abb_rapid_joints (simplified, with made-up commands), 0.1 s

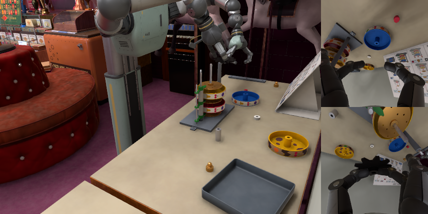R joints 110 44 -92 118 -69 3 41, 549 -87 1096, 35 35 -87, -61 79 7, 17, tips 0 -20 129, 23 79 145, 0 15 131, -23 78 145. L joints 114 69 -117 124 -51 3 12, 514 232 981, 32 -39 -86, 68 73 -8, 42, tips 0 31 129, 23 -102 129, 0 -29 130, -23 -99 132. Torso joints 728. Base. Camera 942 -1075 1385, -54 73 -43, 82 57 -6
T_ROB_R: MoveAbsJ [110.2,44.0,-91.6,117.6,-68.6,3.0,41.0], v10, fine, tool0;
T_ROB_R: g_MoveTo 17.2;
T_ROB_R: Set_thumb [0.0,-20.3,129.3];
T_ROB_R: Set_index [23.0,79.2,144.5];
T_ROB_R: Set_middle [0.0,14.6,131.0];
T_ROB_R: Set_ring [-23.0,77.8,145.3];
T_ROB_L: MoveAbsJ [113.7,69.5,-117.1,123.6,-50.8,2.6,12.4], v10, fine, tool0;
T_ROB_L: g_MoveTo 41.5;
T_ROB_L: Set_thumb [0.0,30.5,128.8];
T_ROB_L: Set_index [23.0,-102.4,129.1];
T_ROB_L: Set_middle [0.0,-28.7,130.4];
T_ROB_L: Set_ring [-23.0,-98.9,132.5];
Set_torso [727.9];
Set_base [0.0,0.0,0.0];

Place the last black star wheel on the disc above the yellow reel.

T_ROB_R: MoveAbsJ [110.9,43.5,-90.4,124.2,-67.5,4.3,43.7], v400, fine, tool0;
T_ROB_R: g_MoveTo 2.6;
T_ROB_R: Set_thumb [0.0,-1.4,117.2];
T_ROB_R: Set_index [23.0,77.2,145.5];
T_ROB_R: Set_middle [0.0,-13.2,110.8];
T_ROB_R: Set_ring [-23.0,77.1,145.8];
T_ROB_L: MoveAbsJ [113.6,69.5,-117.2,123.6,-50.7,2.5,12.3], v10, fine, tool0;
T_ROB_L: Set_thumb [0.0,30.9,128.7];
T_ROB_L: Set_index [23.0,-102.2,129.1];
T_ROB_L: Set_middle [0.0,-29.7,130.4];
T_ROB_L: Set_ring [-23.0,-102.9,128.7];
Set_torso [728.7];
Set_base [0.1,-0.1,0.0];
